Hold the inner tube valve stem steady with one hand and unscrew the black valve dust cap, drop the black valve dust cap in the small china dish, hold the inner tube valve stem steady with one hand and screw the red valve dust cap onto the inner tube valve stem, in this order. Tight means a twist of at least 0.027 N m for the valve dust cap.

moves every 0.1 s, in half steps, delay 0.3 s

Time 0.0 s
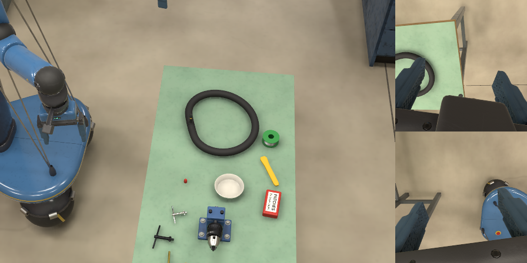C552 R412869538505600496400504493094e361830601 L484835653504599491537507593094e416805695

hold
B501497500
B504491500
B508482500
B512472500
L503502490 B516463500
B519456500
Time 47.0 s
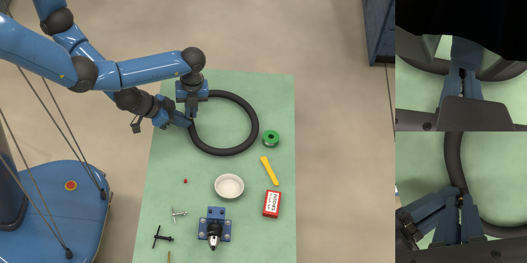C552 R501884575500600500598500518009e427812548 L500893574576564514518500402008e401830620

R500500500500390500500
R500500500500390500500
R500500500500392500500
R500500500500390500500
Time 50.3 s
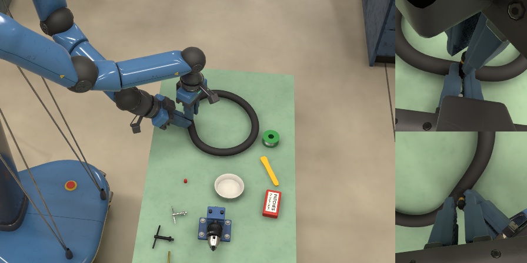C552 R502884575500600500436500423015e427812548 L500893574576564514518500402008e401830620

R500498500500606500500
R498500499500606500500
R498500499500606500500
R500500500500606500500
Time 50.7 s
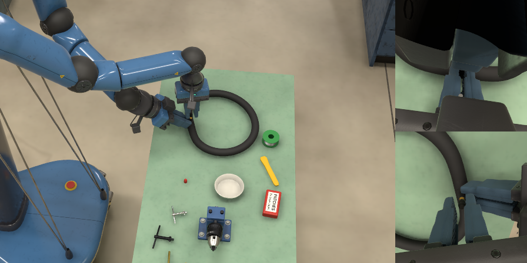C552 R502884575500600500400500493015e428812548 L500893574576564514518500402008e401830620

R500500500500606500500
R499500502500604500500
R499500502500604500500
R500498500500606500500
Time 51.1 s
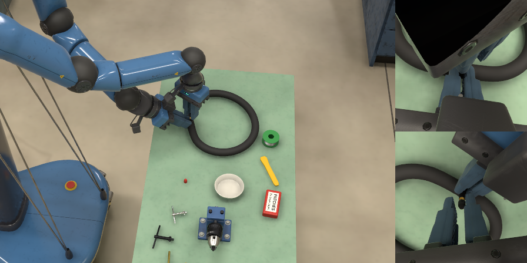C552 R502884575500600500426500568015e427812548 L500893574576564514518500402008e401830620

R500498500500606500500
R500500500500606500500
R500500500501604498500
R500500500501604498500
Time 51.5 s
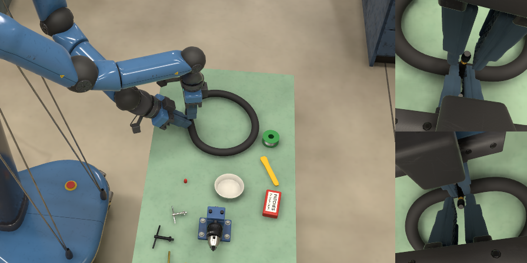C552 R502884575500600500497500600015e427812548 L500893574576564514518500402008e401830620

R498500499500606500500
R500498500500606500500
R500498500500606500500
R500500500500606500500
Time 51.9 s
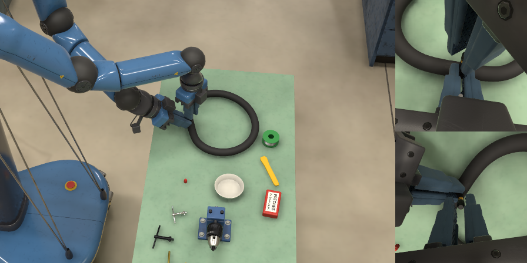C552 R501884575500600500570500572015e427812548 L500893574576564514518500402008e401830620

R500500500500606500500
R500500500501606498500
R500500500501604498500
R500500500500598500500
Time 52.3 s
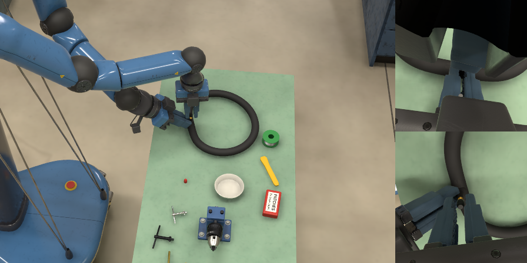C552 R502884575500600500600500499015e428812548 L500893574576564514518500402008e401830620

R500498500500562500500
hold
hold
R500500500500500500495
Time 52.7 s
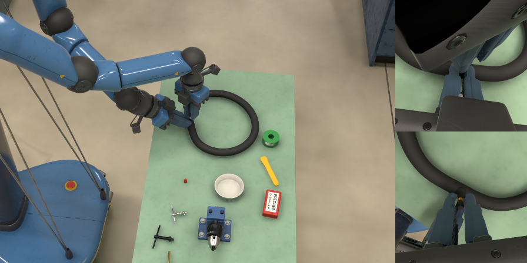C552 R502884575500600500573500432015e427812548 L500893574576564514518500402008e401830620

hold
hold
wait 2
R500500500500500500497
hold
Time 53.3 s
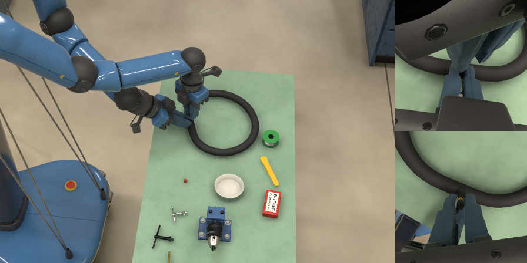C552 R502884575500600500571500429015e427812548 L500893574576564514518500402008e401830620

hold
R500500500500492500500
R500500500500454500500
R500500500500416500500
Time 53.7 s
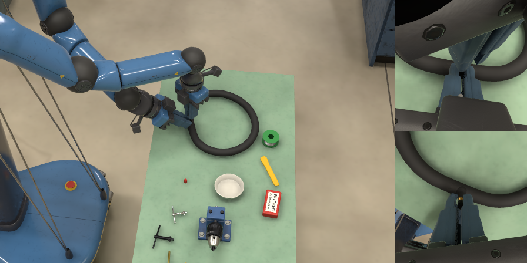C552 R501884575500600500571500429009e427812548 L500893574576564514518500402008e401830620

R500500500500398500500
R500500500500394500500
R500500500500394500500
R500500500498394499500
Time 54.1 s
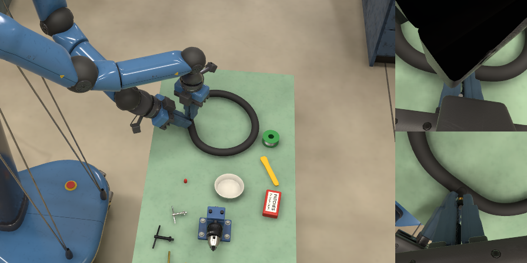C552 R501884575500600500590500456009e427812548 L500893574576564514518500402008e401830620

R500500500498396499500
R500500500500396500500
R500500500500394500500
R500500500500394500500
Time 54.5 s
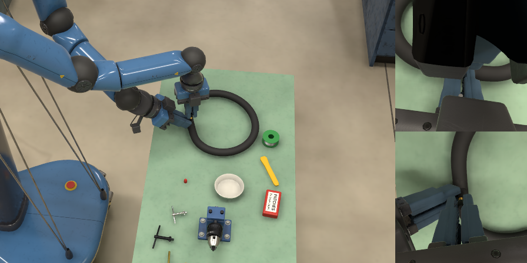C552 R501884575500600500594500535009e427812548 L500893574576564514518500402008e401830620

R500500500500394500500
R500500500500394500500
R500500500500394500500
R500498500499394502500
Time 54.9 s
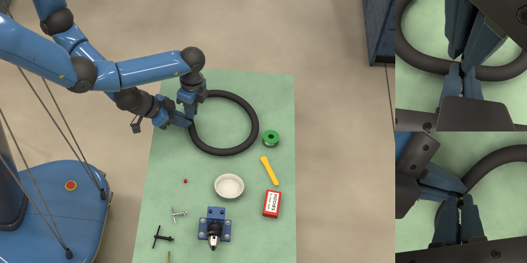C552 R501884575500600500540500592009e427812548 L500893574576564514518500402008e401830620

R500500500499394502500
R500500500500394500500
R500500500501396498500
R500500500500396500500
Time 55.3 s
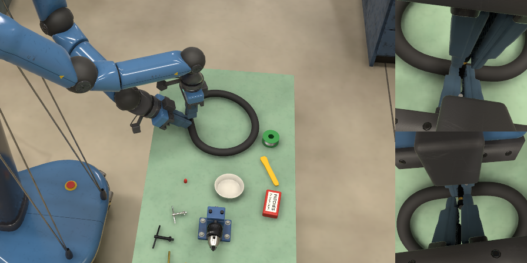C552 R501884575500600500462500593009e427812548 L500893574576564514518500402008e401830620

R500498500498394499500
R500498500498394499500
R500500500500394500500
R500498500500394500500
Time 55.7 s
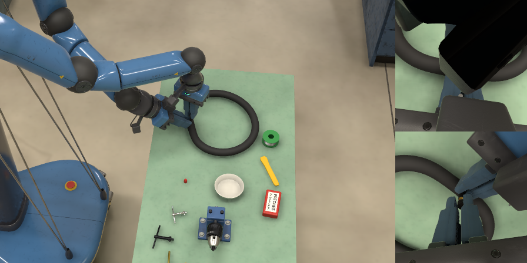C552 R501884575500600500407500537009e427812548 L500893574576564514518500402008e401830620

R500498500500396500500
R500500500500394500500
R500500500500394500500
R500498500500394500500
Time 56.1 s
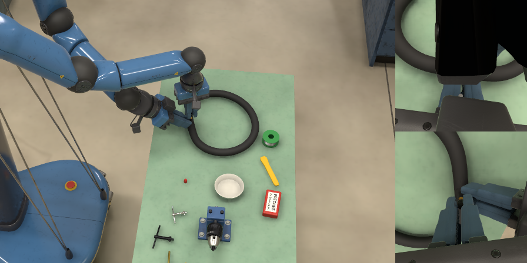C552 R501884575500600500409500459009e427812548 L500893574576564514518500402008e401830620

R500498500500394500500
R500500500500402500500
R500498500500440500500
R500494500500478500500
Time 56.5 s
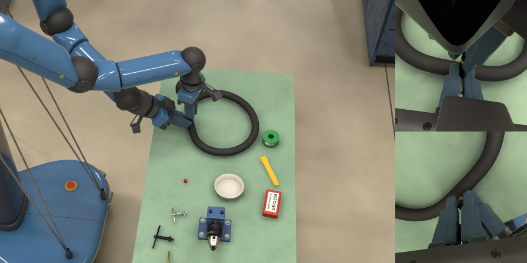C552 R501884575500600500466500406009e427812548 L499893574576564514518500402008e401830620

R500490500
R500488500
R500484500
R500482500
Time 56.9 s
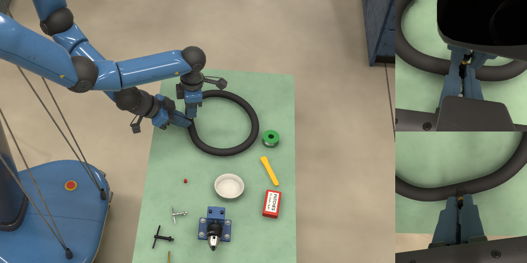C552 R502883575500600500514500401009e427812548 L499893574576564514518500402008e401830620

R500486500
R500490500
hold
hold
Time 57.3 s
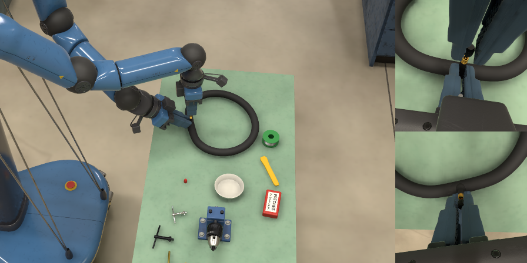C552 R502880575500600500513500401010e427813548 L499893574576564514518500402008e401830620

hold
R505498491499502494500
R512496479502506488500
R519496464504508483500
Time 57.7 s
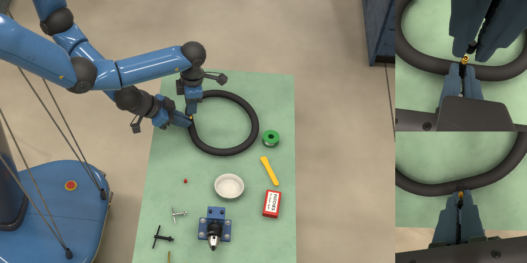C552 R502879575500600500513500401009e427813548 L499893574576564514518500402008e401830620

R525494451503510477500
R530492442503512474500
R533492437504514470500
R536492431504516470500
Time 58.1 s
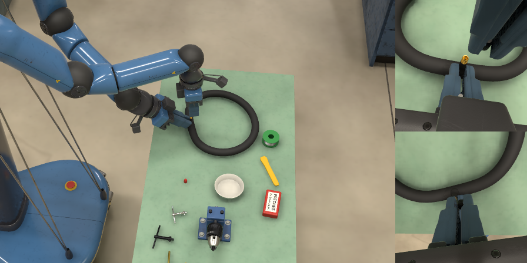C552 R504878571508600501510500400009e424816545 L500893574576564514518500402008e401830620

R538494425506518471500
R542500418506520474500
R541506412505520478500
R541512409504520485500
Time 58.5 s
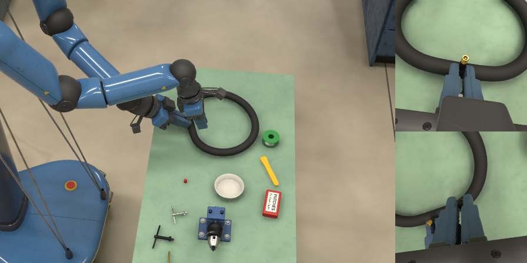C552 R511876557529596502499502400009e416821538 L499893574576564514518500402008e401830620

R538518410505520491500
R535522413504520495500
R533524419504520498500
R528530435503516500500
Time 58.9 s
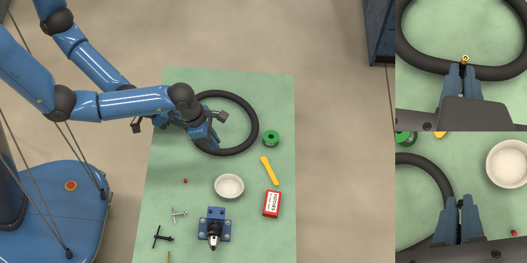C552 R520877538544590500485508401009e415823531 L499893575576564514518500402008e401830620

R518534453503510500500
R509534476
R502530494500502500500
R500516500
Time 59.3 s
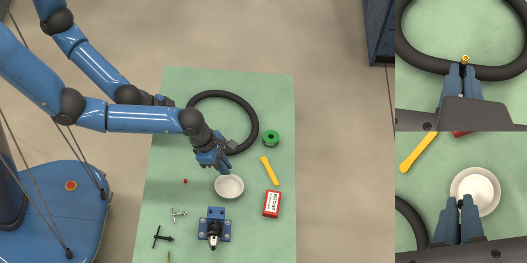C552 R527883520545589497472511405009e422819526 L499893574575564514518500402008e401830620

hold
hold
R500510500
R498522499
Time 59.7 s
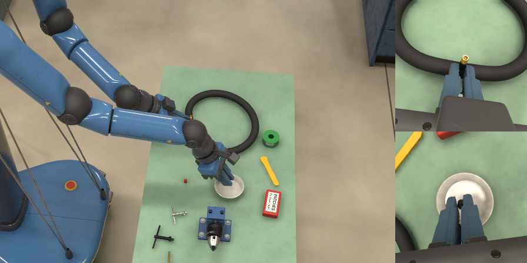C552 R529890517545589497469512406009e425817524 L499893574576564514518500402008e401830620

R500524500
R500520500500500500511
R499510502
hold
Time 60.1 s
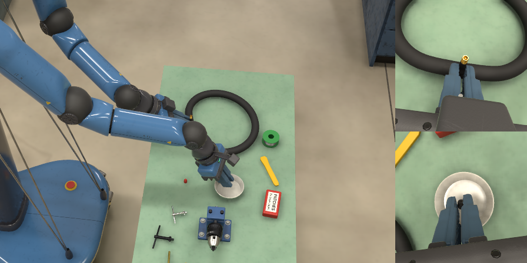C552 R529892517545589497469512406009e426816524 L499893574576564514518500402008e401830620

hold
hold
hold
hold
